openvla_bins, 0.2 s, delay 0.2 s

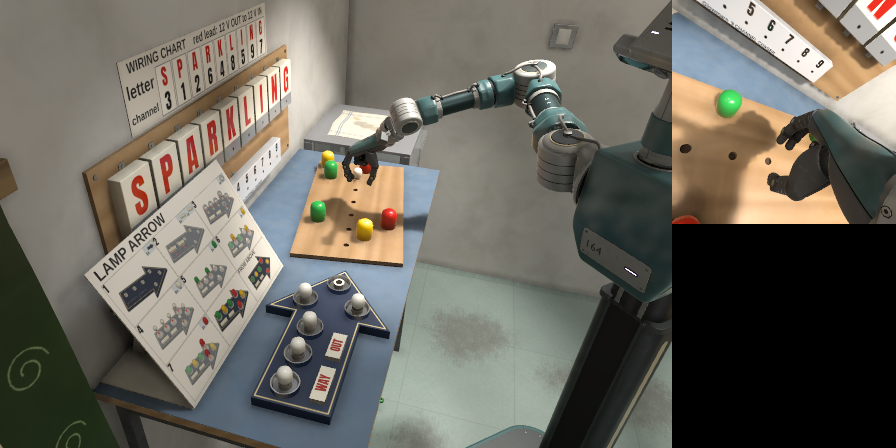R 67 -126 1377, -4 84 54, -89 -27 36, 40, tips 15 19 124, 24 75 125, 6 75 126, -10 40 66, -21 39 60. Base. Camera 758, 3 -83 -55

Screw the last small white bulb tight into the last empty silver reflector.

130 108 160 128 128 128 108 128 128 128 128 128 128 128 128 128 128 128 128 128 128 128 128 128 128
